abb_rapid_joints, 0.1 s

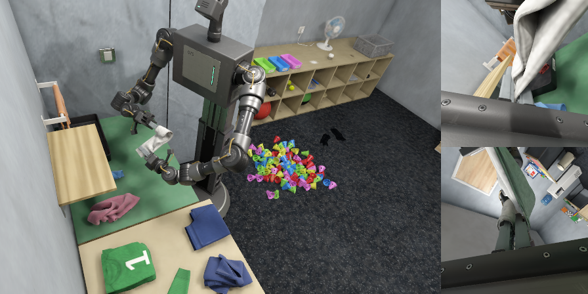R joints 12 18 -15 113 -70 11 165, 390 -11 1150, 0 100 0, -64 0 -77, 4. L joints 58 24 -107 77 20 44 4, 487 -38 1073, -11 -99 6, -52 0 -85, 4. Torso joints 936. Base. Camera 1132 701 2058, -65 -33 -69, -57 81 15
T_ROB_R: MoveAbsJ [12.5,17.9,-14.7,113.3,-69.6,10.6,165.1], vmax, fine, tool0;
T_ROB_R: g_MoveTo 4.2;
T_ROB_L: MoveAbsJ [57.6,24.0,-107.3,76.7,20.3,43.8,4.2], vmax, fine, tool0;
T_ROB_L: g_MoveTo 3.8;
Set_torso [936.0];
Set_base [0.0,0.0,0.0];

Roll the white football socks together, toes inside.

T_ROB_R: MoveAbsJ [12.4,17.9,-14.7,113.2,-69.6,10.7,165.1], vmax, fine, tool0;
T_ROB_R: g_MoveTo 0.0;
T_ROB_L: MoveAbsJ [61.8,23.4,-110.9,76.8,23.6,44.0,-1.2], vmax, fine, tool0;
T_ROB_L: g_MoveTo 0.1;
Set_torso [936.9];
